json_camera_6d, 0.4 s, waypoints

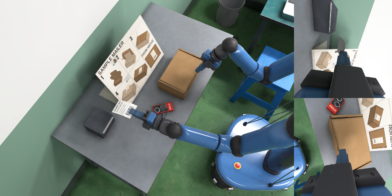R 272 -151 1449, -52 43 74, -75 -64 -16, 0. L -70 69 1335, -88 -37 30, -10 -46 -88, 0. Base. Camera 2180, -3 -43 -90
{"right": {"position": [0.272, -0.151, 1.449], "rotation": [-0.402, 0.636, -0.658, -0.751, -0.640, -0.160], "gripper": 0.000}, "left": {"position": [-0.070, 0.069, 1.335], "rotation": [-0.461, 0.808, -0.367, -0.103, -0.460, -0.882], "gripper": 0.000}, "base": [0.000, 0.000, 0.000]}

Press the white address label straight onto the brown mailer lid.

{"right": {"position": [0.200, -0.201, 1.433], "rotation": [-0.688, 0.247, -0.682, -0.530, -0.814, 0.240], "gripper": 0.000}, "left": {"position": [0.021, -0.003, 1.349], "rotation": [-0.473, 0.803, -0.362, -0.145, -0.476, -0.867], "gripper": 0.000}, "base": [0.000, 0.000, 0.000]}
